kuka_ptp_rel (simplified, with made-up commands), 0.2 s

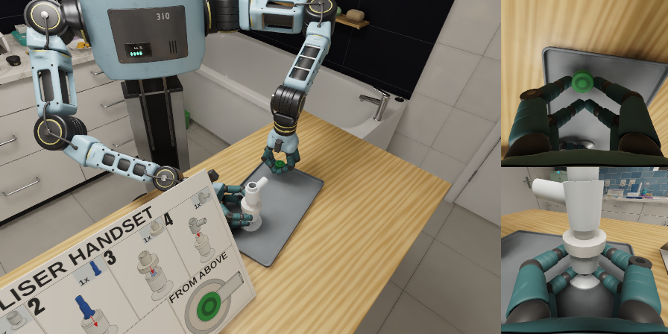R joints 36 14 -66 75 -10 -5 139, 573 119 37, 63 75 -19, 76 -65 0, 35, tips 18 -25 131, 19 26 130, -19 17 129, -19 -16 129. L joints 102 59 -122 108 -91 67 91, 443 269 37, 0 0 -100, 74 67 0, 25, tips 18 18 130, 19 -23 131, -19 -6 126, -19 7 126. Torso joints 710. Base. Camera 1023 -103 641, -67 32 -67, 39 92 6

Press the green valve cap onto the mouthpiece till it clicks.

R: PTP_REL {A1 0.12, A2 0.07, A3 -0.09, A4 0.09, A5 0.10, A6 -0.07, A7 0.06}
R: GRIP(19.4)
L: PTP_REL {A1 4.25, A2 -2.23, A3 1.14, A4 -0.96, A5 4.47, A6 3.54, A7 -0.11}
L: GRIP(10.3)
